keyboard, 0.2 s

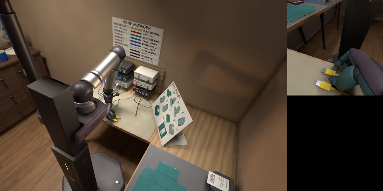R -146 982 849, 48 85 -22, -42 0 -91, 4, tips 15 32 124, 16 58 125, 7 44 68, -10 40 60, -21 39 54. Base. Camera 997, 6 64 76, 100 -9 0

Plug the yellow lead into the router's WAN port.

> a1 r8 x4 thumb 0 7 -2 index 2 -6 -3 middle 0 0 -2 little 0 1 -1
